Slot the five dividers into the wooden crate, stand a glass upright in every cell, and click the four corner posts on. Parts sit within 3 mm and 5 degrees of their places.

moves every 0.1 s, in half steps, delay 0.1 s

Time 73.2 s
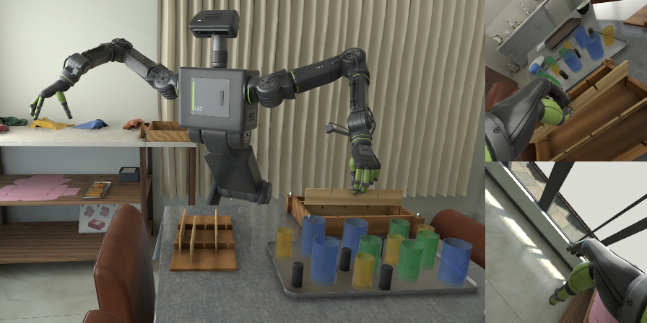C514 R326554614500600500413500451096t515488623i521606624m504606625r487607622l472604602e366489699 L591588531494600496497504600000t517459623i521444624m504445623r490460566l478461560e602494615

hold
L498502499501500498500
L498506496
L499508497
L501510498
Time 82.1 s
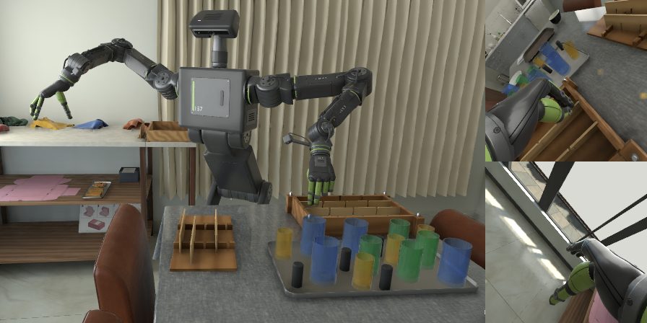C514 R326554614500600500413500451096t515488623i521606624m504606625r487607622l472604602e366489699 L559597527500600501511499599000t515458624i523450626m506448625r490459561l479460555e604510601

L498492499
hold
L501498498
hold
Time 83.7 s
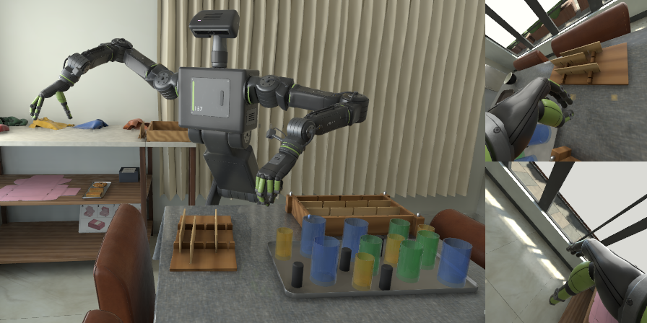C514 R326554614500600500413500451096t515488623i521606624m504606625r487607622l472604602e366489699 L520593510500600502577499563009t515465624i523441625m506441625r490460566l478461559e593533574

L394506454498550499500
L407508459498550499500
L422510466500548500500
L442512475499542502500
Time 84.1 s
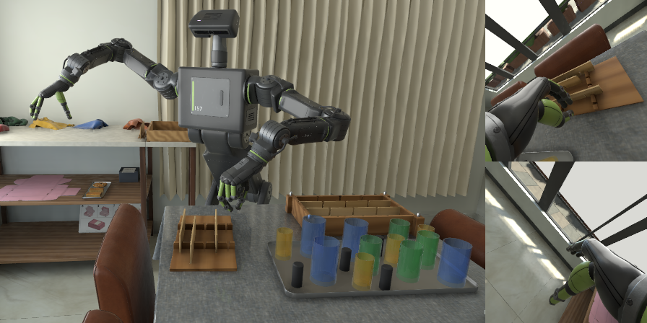C514 R326554614500600501413501451096t515488623i521606624m504606625r487607622l472604602e366489699 L497594499501600501595499531009t515465624i523441625m506441625r490460566l479461560e573544557

L465516485497530501500
L484514492497516501500
L494506498
hold
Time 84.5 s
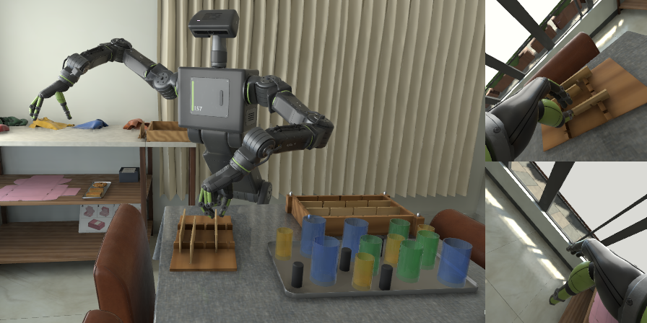C514 R326554614500600501413501451096t515488623i521606624m504606625r487607622l472604602e366489699 L488598495501600500600499508009t515465624i523441625m506441625r490460566l479461560e560547550

L502500501500500500500
hold
hold
hold
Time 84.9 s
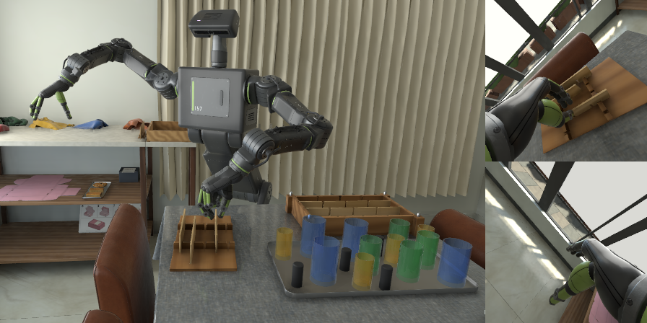C514 R326554614500600500413501451096t515488623i521606624m504606625r487607622l472604602e366489699 L488598495501600500600499507009t515465624i523441625m506441625r490460566l479461560e560548550

hold
hold
L505496503
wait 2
L502500501
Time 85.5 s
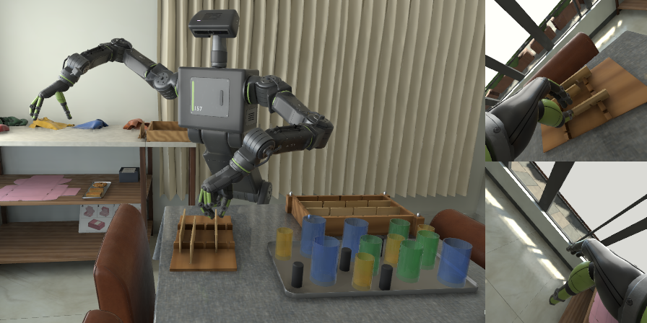C514 R326554614500600500413501451096t515488623i521606624m504606625r487607622l472604602e366489699 L488598496501600500600499507009t515465624i523441625m506441625r490460566l479461560e561548550

L503508502
L503518502
L503522502
L503520502
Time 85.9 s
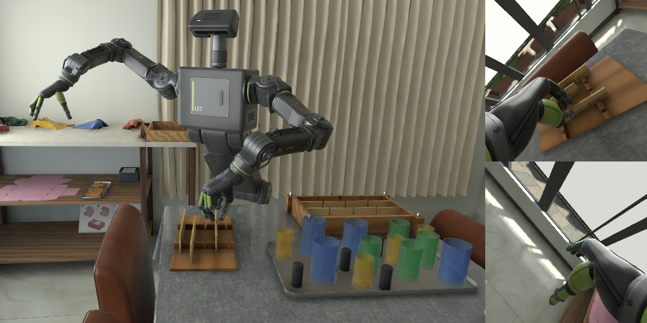C514 R326554614500600500413501451096t515488623i521606624m504606625r487607622l472604602e366489699 L488600496501600500600499507009t515465624i523441625m506441625r490460566l479461560e561548551

L502516501
L502510501
hold
L502500501
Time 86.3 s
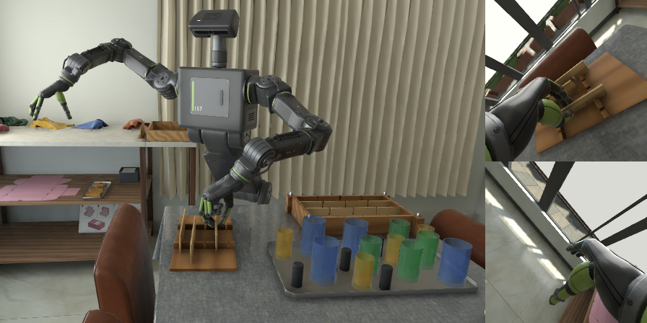C514 R326554614500600500413501451096t515488623i521606624m504606625r487607622l472604602e366489699 L489604496501600500600499507009t515465624i523441625m506441625r490460566l479461560e560550551

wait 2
Lt500497500i499502500m499504499
Lt501493498i499504498m499504498
Lt501492498i499504499m499504498
Lt501492498i499504499m499504498
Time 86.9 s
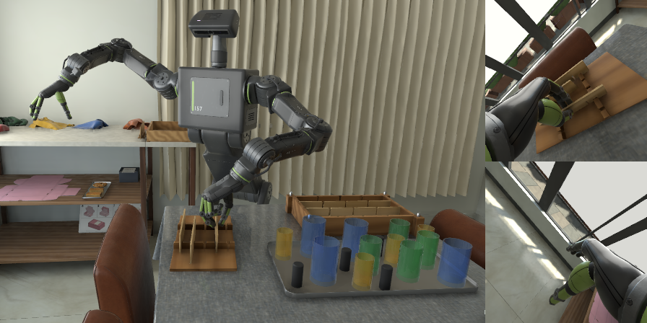C514 R326554614500600500413501451096t515488623i521606624m504606625r487607622l472604602e366489699 L489604496501600500600499507004t515462624i523443625m505444624r490460566l479461560e560550551

Lt501492498i499504499
Lt501492497
Lm500504498
hold
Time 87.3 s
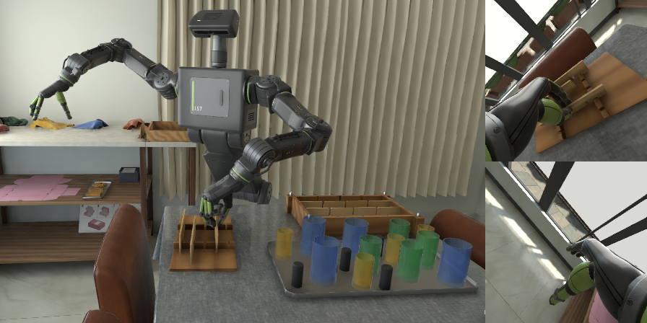C514 R326554614500600500413501451096t515488623i521606624m504606625r487607622l472604602e366489699 L489604496501600500600499507000t515460623i522444624m504445624r490460566l479461560e560550551

hold
L502496501500512500500
L502492501500520500500
L503478499500516500500
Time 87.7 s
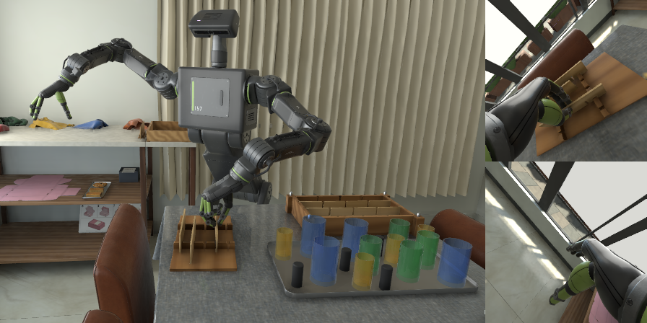C514 R326554614500600500413501451096t515488623i521606624m504606625r487607622l472604602e366489699 L489604496501600500600499502000t515460623i522444624m504445623r490460566l479461560e559550551

L503460499
L502440501
L507428504e515466495
L524418511500498500500
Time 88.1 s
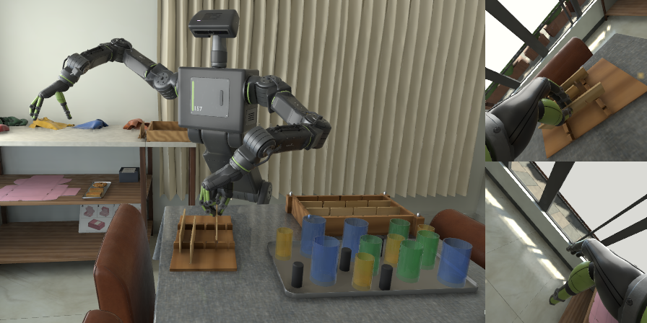C514 R326554614500600501413501451096t515488623i521606624m504606625r487607622l472604602e366489699 L489594496501600500600499497000t516460623i522444624m504445623r490460566l479461560e558547549

L546418520
L577434535501498503500
L601456546
L615474550502498501500
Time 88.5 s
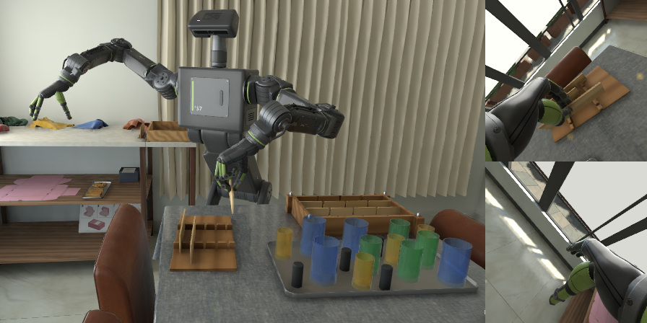C514 R326554614501600501413501451096t515488623i521606624m504606625r487607622l472604602e366489699 L501579501500600500600500498000t516460623i522444624m504445623r490460566l479461560e569540553

L615484550502498501500
L616490553503498502500
L616496553
L615500550502498501500
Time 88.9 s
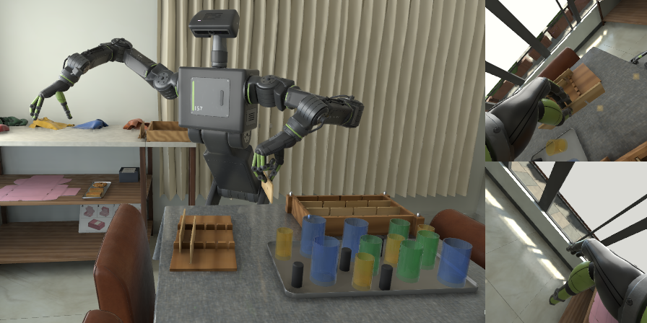C514 R326554614500600500413501451096t515488623i521606624m504606625r487607622l472604602e366489699 L525576512499600501600501500000t516460623i522444624m504445623r490460566l479461560e588534568

L615502550502498501500
L614506552502498501500
L612510551502498501500e533442574
L604516545502498501500e521454561
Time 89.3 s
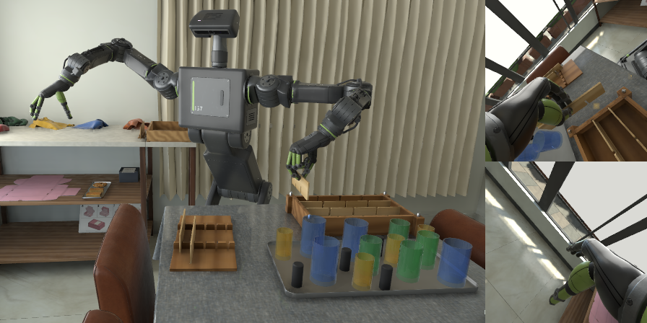C514 R326554614500600500413501451096t515488623i521606624m504606625r487607622l472604602e366489699 L550577523498600501600502502000t516460623i522444624m504445623r490460566l479461560e600521586

L593520541502498501500e513464546
L574528533503498499500e507474530
L556532524503498499500e503484518
L534532514
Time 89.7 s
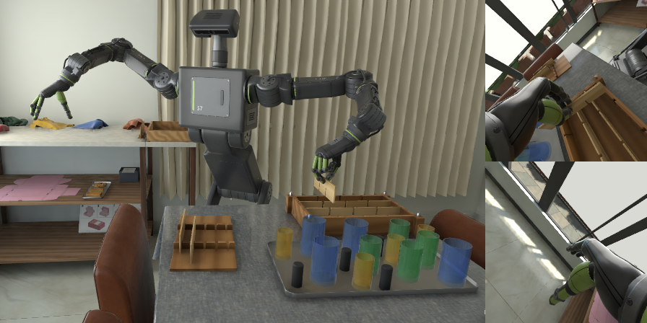C514 R326554614500600500413500451096t515488623i521606624m504606625r487607622l472604602e366489699 L569582532497600502600503503000t516460623i522444624m504445623r490460566l479461560e604512597

L517526506
L506518502
hold
hold
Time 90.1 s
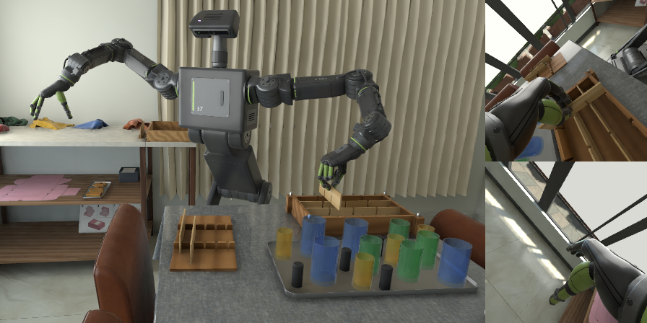C514 R326554614500600500413500451096t515488623i521606624m504606625r487607622l472604602e366489699 L572587533497600502600503504000t516460623i522444624m504445623r490460566l479461560e604512597

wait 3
L498500499
L497500498
L497500498
hold
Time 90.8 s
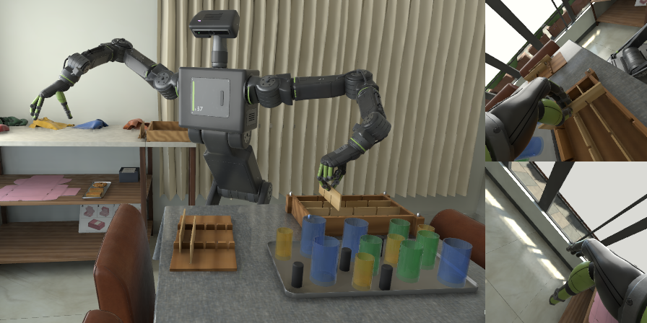C514 R326554614500600500413500451096t515488623i521606624m504606625r487607622l472604602e366489699 L572587533497600502600503504000t516460623i522444624m504445623r490460566l479461560e604512597

hold
L497508501500498500500
L496516500500496500500
L496516502498498499500
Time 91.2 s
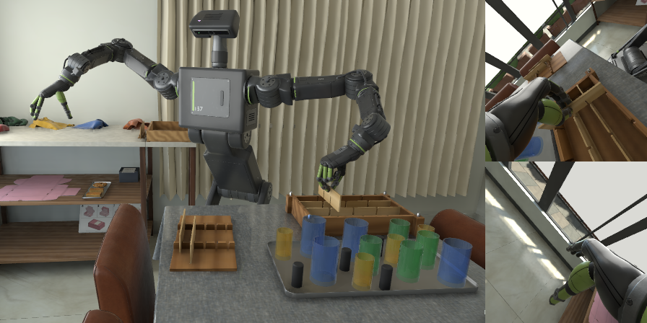C514 R326554614500600500413500451096t515488623i521606624m504606625r487607622l472604602e366489699 L572588533497600502600503505000t516460623i522444624m504445623r490460566l479461560e604512597

L497510501496500500500
L499506502
L499504502
L500504500504500500500
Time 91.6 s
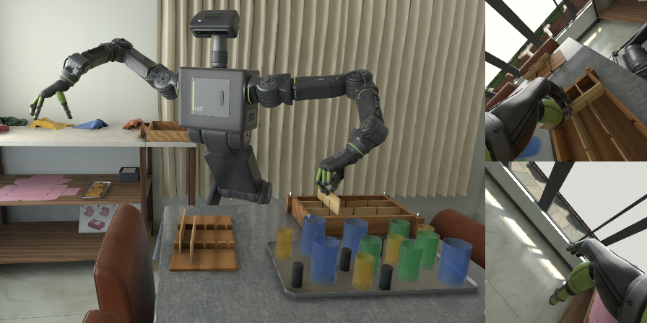C514 R326554614500600500413500451096t515488623i521606624m504606625r487607622l472604602e366489699 L571591533498600500600502505000t516460623i522444624m504445623r490460566l479461560e604512597

L499504497506500502500
L499506494504500500500
L500506496
L498508499
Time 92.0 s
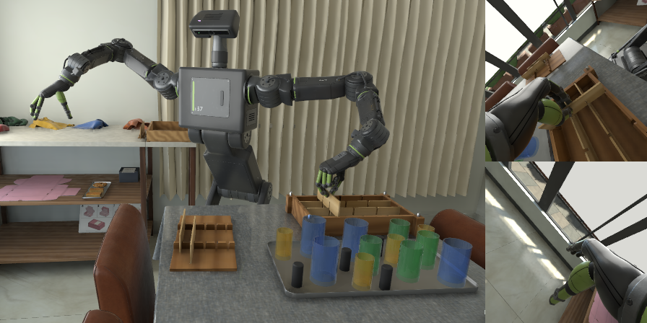C514 R326554614500600500413500451096t515488623i521606624m504606625r487607622l472604602e366489699 L571592533497600504600503505000t516460623i522444624m504445623r490460566l479461560e603514595

L497508501
hold
L500500500
hold
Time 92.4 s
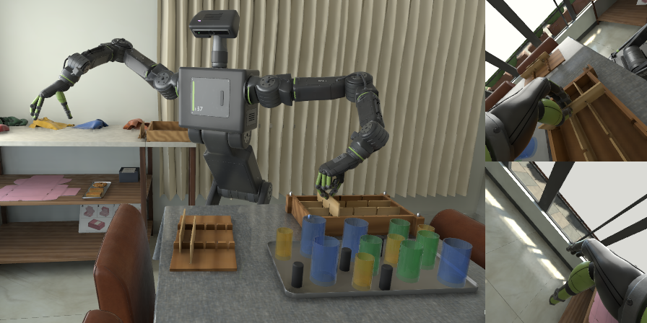C514 R326554614500600500413500451096t515488623i521606624m504606625r487607622l472604602e366489699 L571594533497600504600503505000t516460623i522444624m504445623r490460566l479461560e603514595

hold
L500500500501500503500
L503504499
L503512499501500503500
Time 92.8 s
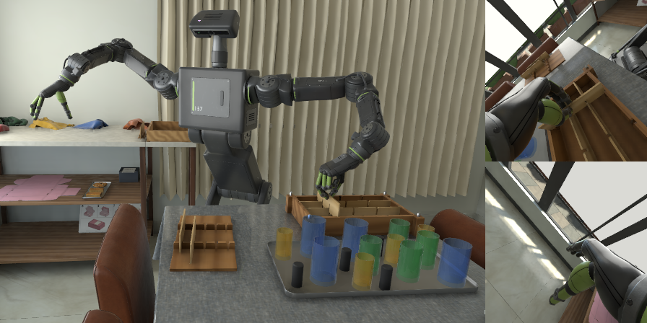C514 R326554614500600500413500451096t515488623i521606624m504606625r487607622l472604602e366489699 L571594533496600504600504505000t516460623i522444624m504445623r490460566l479461560e603514595

L500520500
L499524502
L500524500
L500524500
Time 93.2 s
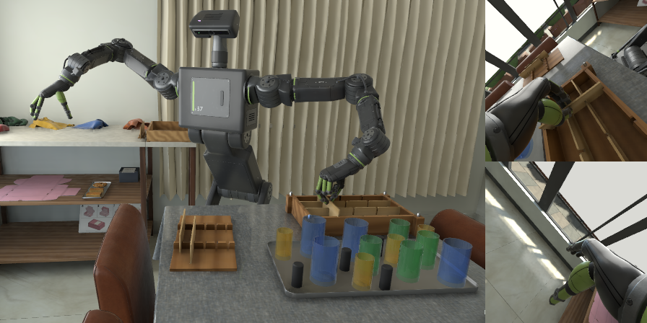C514 R326554614500600500413500451096t515488623i521606624m504606625r487607622l472604602e366489699 L572598533495600504600505505000t515460623i522444624m504445623r490460566l479461560e603516593

L499526502
L500518500
L500512500
L498506499
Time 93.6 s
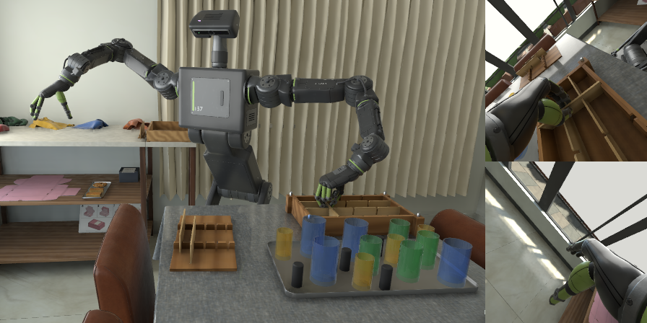C514 R326554614500600500413500451096t515488623i521606624m504606625r487607622l472604602e366489699 L572603533495600504600505505000t516460623i522444624m504445623r490460566l479461560e602517592

hold
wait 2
L500500500
L499500502497502501500
L499502502
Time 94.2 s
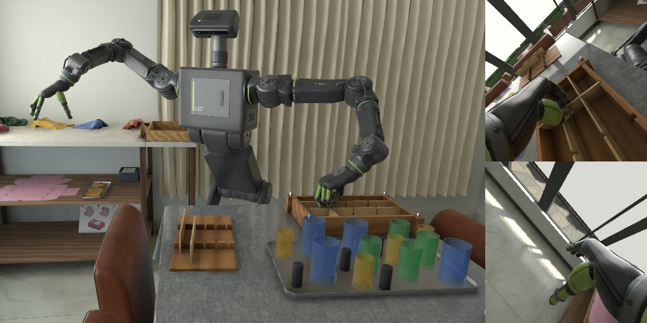C514 R326554614500600500413500451096t515488623i521606624m504606625r487607622l472604602e366489699 L572604533495600504600505505000t516460623i522444624m504445623r490460566l479461560e602518591

L500504500497500501500
L500504500
L500504500
hold
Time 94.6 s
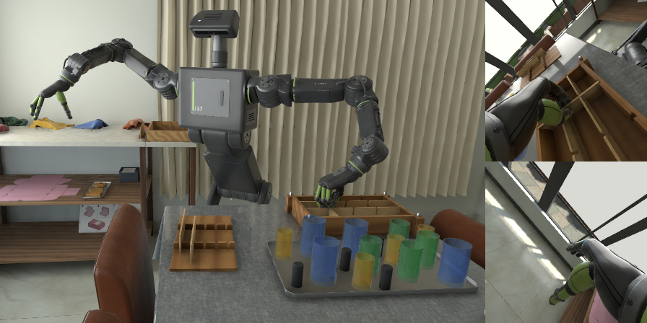C514 R326554614500600500413500451096t515488623i521606624m504606625r487607622l472604602e366489699 L572604533495600502600505504000t516459623i522444624m504446623r490460566l479461560e602518592

hold
Lt500495498i500503499m500502499
Lt500499500i500501500m500501500
Lt500501500i500499500m500499500
Lt500503500i500496500m500496500
Lt500503500
hold
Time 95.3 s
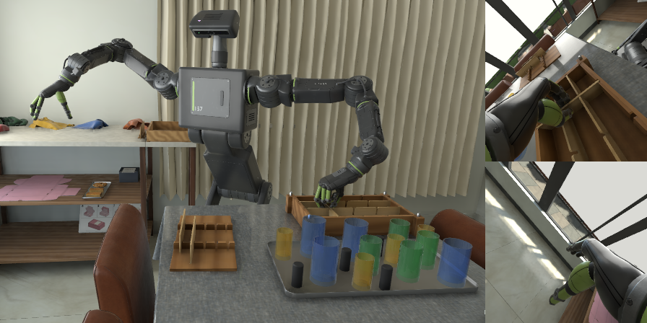C514 R326554614500600500413500451096t515488623i521606624m504606625r487607622l472604602e366489699 L572605533495600502600505504005t516462623i522441625m504443623r490460566l479461560e602518591

Lt500505500i501498500m501497501
Lt500505501i501498501m501497502
Lt500505501i501498501m501497502
L498496499m501497501
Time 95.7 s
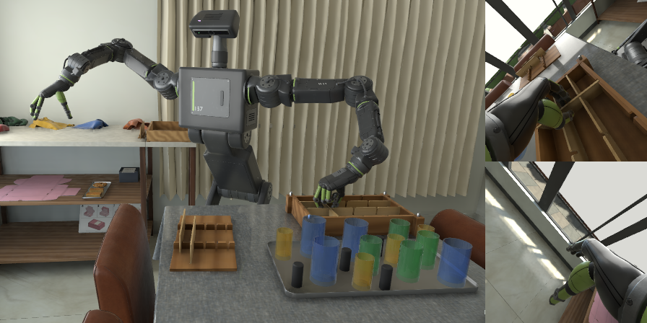C514 R326554614500600500413500451096t515488623i521606624m504606625r487607622l472604602e366489699 L572605533495600502600505504014t515467624i523438625m505439625r490460566l479461560e602518591

L498488499i501499500
L500474500
L494462498
L473460490
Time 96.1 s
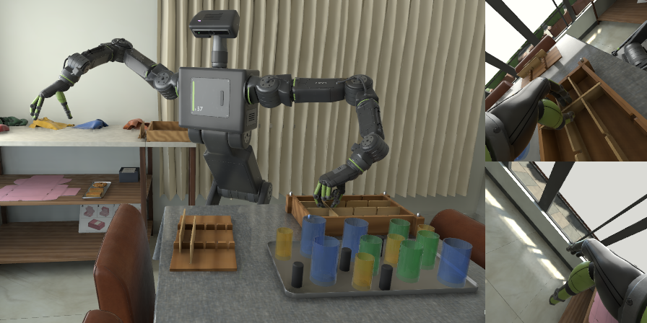C514 R326554614500600500413500451096t515488623i521606624m504606625r487607622l472604602e366489699 L572601533495600502600505504017t515469624i524437625m506437625r490460566l479461560e603517592

L446464480498498499500
L418476469
L396488462
L383494456501500498500
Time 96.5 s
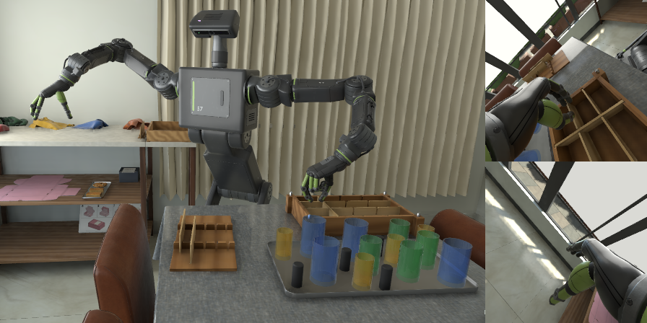C514 R326554614500600500413500451096t515488623i521606624m504606625r487607622l472604602e366489699 L558595528495600501600505505017t515469624i524437625m506437625r490460566l479461560e602517591

L378494453499498497500
L377496454
L378498457
L379498456498500499500
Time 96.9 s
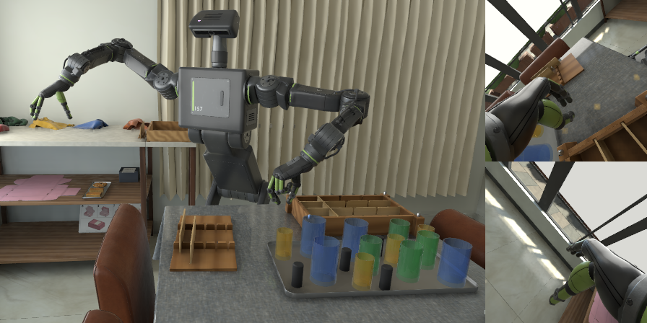C514 R326554614500600500413500451096t515488623i521606624m504606625r487607622l472604602e366489699 L532594519497600501600503506017t515469624i524437625m506437625r490460566l479461560e597528579

L377498454498498499500e434542425
L379498456498498499500
L379498456
L378500457499500497500
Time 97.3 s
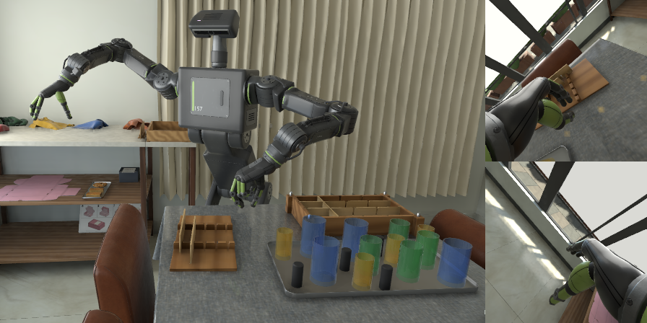C514 R326554614500600500413501451096t515488623i521606624m504606625r487607622l472604602e366489699 L506595509498600501600502506017t515469624i524437625m506437625r490460566l479461560e583538563

L379500458
L389502462497498498500
L399504464
L415504469498498499500
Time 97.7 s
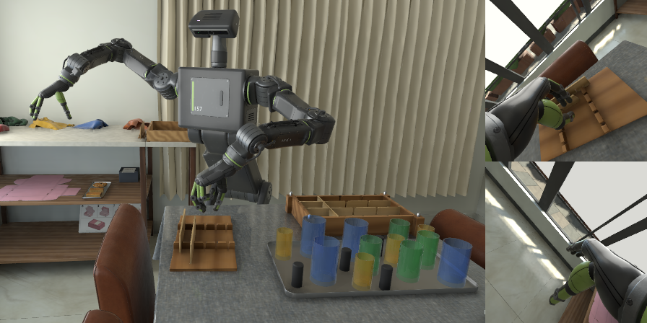C514 R326554614500600501413501451096t515488623i521606624m504606625r487607622l472604602e366489699 L480595499500600501600500507017t515469624i524437625m506437625r490460566l479461560e562544550

L434506477
L456508484e450498485
L472508489
L487504494
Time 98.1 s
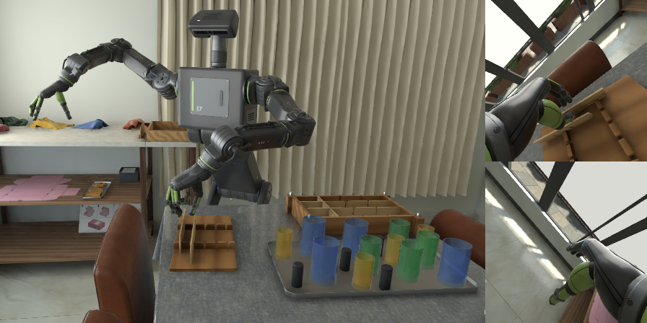C514 R326554614501600501413501451096t515488623i521606624m504606625r487607622l472604602e366489699 L467597494501600501600499507017t515469624i524437625m506437625r490460566l479461560e546545544

L498502499
L502500501
hold
hold
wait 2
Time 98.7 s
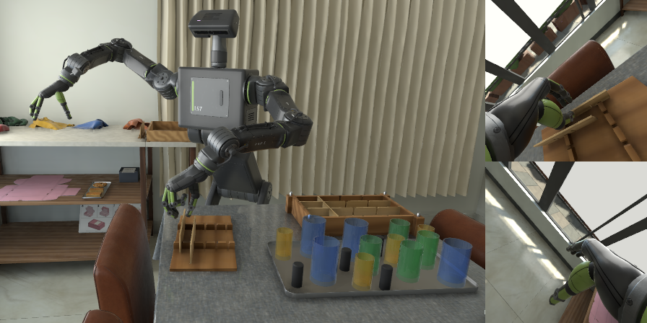C514 R326554614500600500413501451096t515488623i521606624m504606625r487607622l472604602e366489699 L465598494500600500600500507017t515469624i524437625m506437625r490460566l479461560e544545544

hold
L506498502
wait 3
Li500501500
Lt500495499i499503499m500502499r500499499l500500499
Lt499500500i500501500m501500500r499500500l500501500
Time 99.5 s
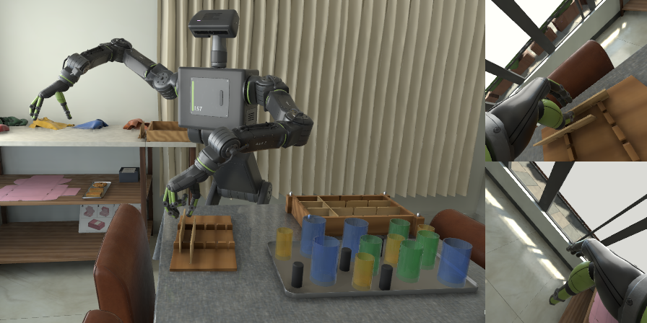C514 R326554614500600500413501451096t515488623i521606624m504606625r487607622l472604602e366489699 L466598494500600500600500507017t515469624i524437625m506437625r490460566l479461560e544545544

Lt500497499i500502499m500502499l500500499
Lt500494498i500503499m500503499r500500497l500500497
Ll501500497
Lr500500497l501499497
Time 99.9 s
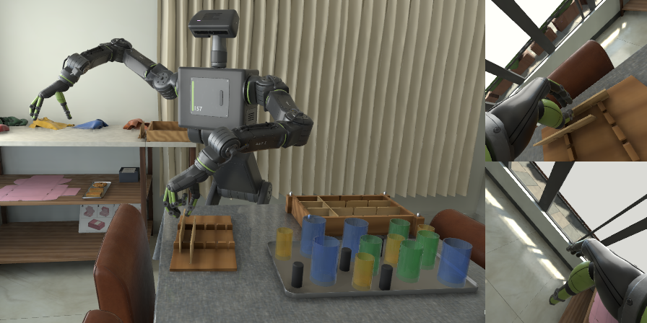C514 R326554614501600500413501451096t515488623i521606624m504606625r487607622l472604602e366489699 L466598494500600500600500507008t515463622i524441624m506440624r490460564l479461557e544545544

Lr500500497l501499498
Lt500507502i500497501m500498501r500500504l500500503
Lt500503502i500499501m500500501r500500503l500501503
Lt500498500i500501500m500502500r500499499l500500499
Lt500500501i500502501m500502501r500500501l500500501
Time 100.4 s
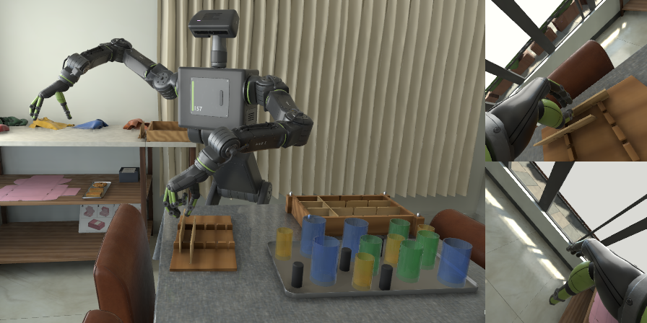C514 R326554614500600500413501451096t515488623i521606624m504606625r487607622l472604602e366489699 L466598494500600500600500507011t515465623i524440625m506439624r490460565l479461558e544545544

Lt500499500i500501500m500500501r500500502
Lt500502501m500500501
L503502502l500500501
L506514502
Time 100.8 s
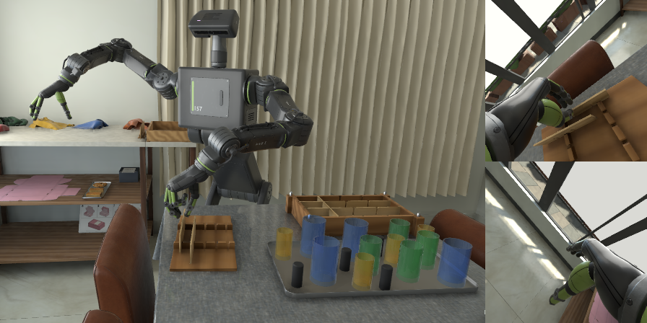C514 R326554614500600500413501451096t515488623i521606624m504606625r487607622l472604602e366489699 L466598494500600500600500507008t515464624i523442625m506441625r490460565l479461559e544545544

L507522500
L503522499
L500518500
L502516501
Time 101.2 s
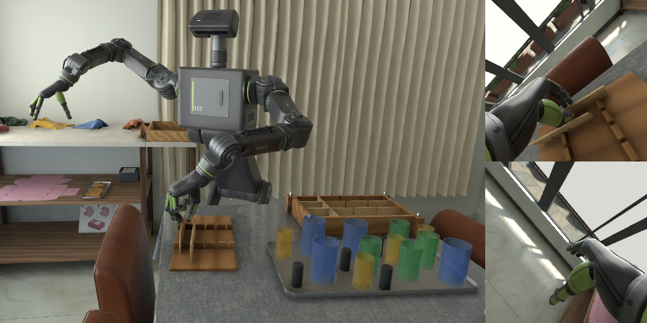C514 R326554614500600500413501451096t515488623i521606624m504606625r487607622l472604602e366489699 L466602494500600500600500507009t515465624i524442625m506441626r490460566l478461559e544547544

hold
L502502501
hold
hold
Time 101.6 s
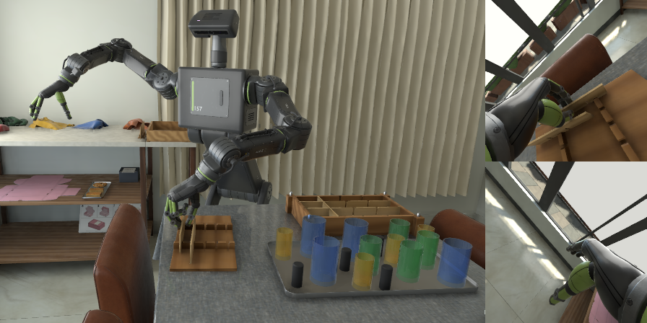C514 R326554614501600500413501451096t515488623i521606624m504606625r487607622l472604602e366489699 L466604494500600500600500507009t515465624i524442625m506441626r490460566l478461559e543548545

hold
Lt501492498i499504498m499504498
hold
Lt501493498i499504498m499504498
Lt501493498i499504498m499504498
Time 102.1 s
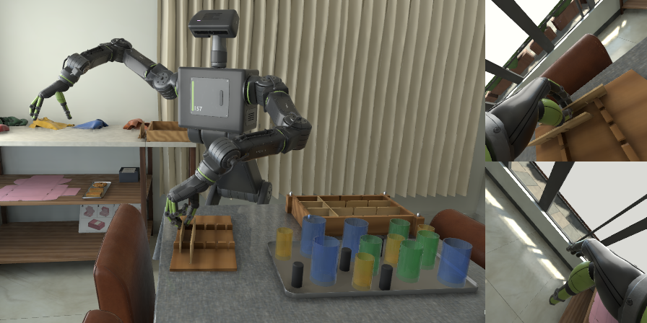C514 R326554614500600500413501451096t515488623i521606624m504606625r487607622l472604602e366489699 L466604494500600500600500507002t516461623i523444624m505444624r490460566l478461559e543548545

Lt501492497
Lm500504498
Li499504498m500504498
Lt501493498
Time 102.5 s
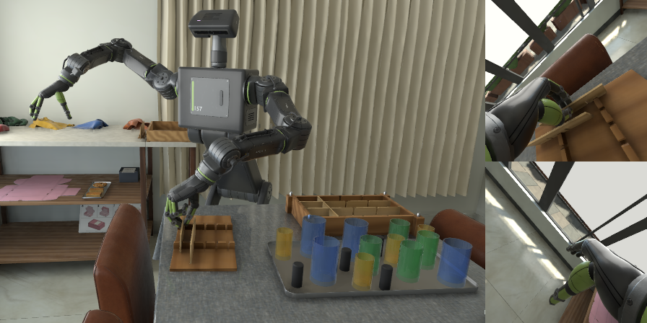C514 R326554614500600500413501451096t515488623i521606624m504606625r487607622l472604602e366489699 L466604494500600500600500507000t516460623i522444623m504444624r490460566l478461559e543548545

hold
hold
L503496502500510500500
L503492502500520500500
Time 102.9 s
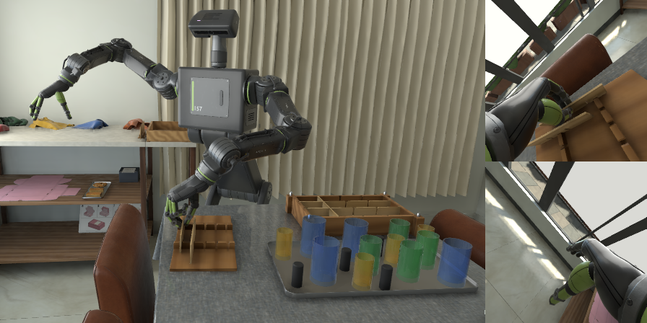C514 R326554614500600500413501451096t515488623i521606624m504606625r487607622l472604602e366489699 L466604494500600500600500507000t516460623i522445623m504445624r490460566l478461559e543548545

L502478501498514499500
L500460500
L503440499500500500500
L508428503
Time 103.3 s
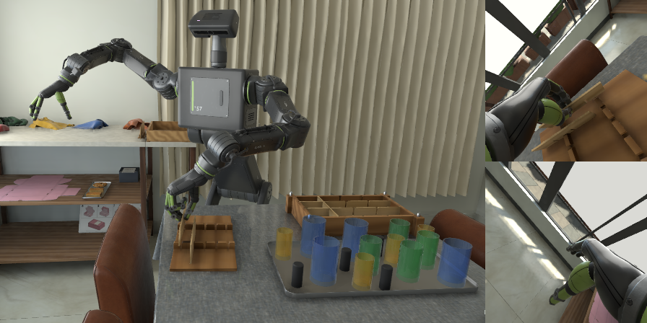C514 R326554614501600501413501451096t515488623i521606624m504606625r487607622l472604602e366489699 L466599494501600500600499498000t516460623i522444623m504445623r490460566l478461559e542546544

L527420510e534464498
L553422517e559464507
L584438528e584474521
L606460535502498501500e598480532
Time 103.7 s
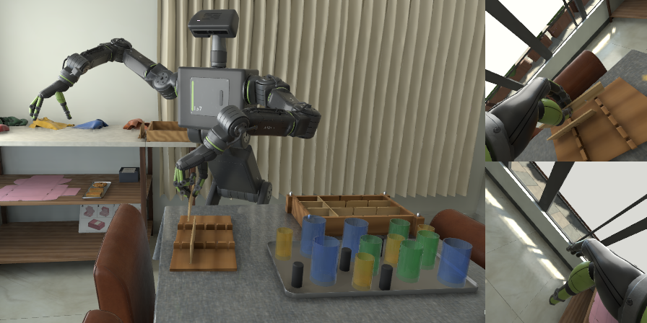C514 R326554614501600500413501451096t515488623i521606624m504606625r487607622l472604602e366489699 L474582496501600499600499498000t516460623i522444623m504445623r490460566l478461559e549539544

L616474538
L619482541503498502500
L619488541
L620492539
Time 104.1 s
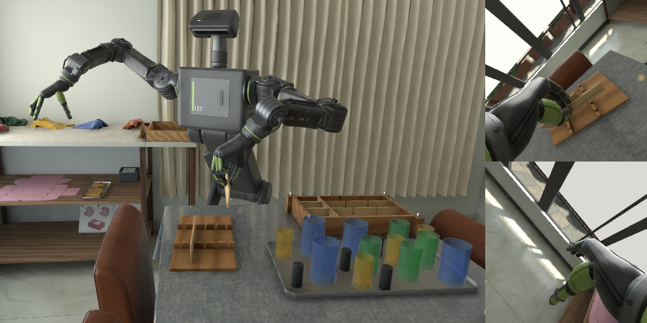C514 R326554614500600500413501451096t515488623i521606624m504606625r487607622l472604602e366489699 L498577505499600500600501500000t516460623i522444623m504445623r490460566l478461559e571536553

L620494539
L619496541502498501500
L619498541
L617500540
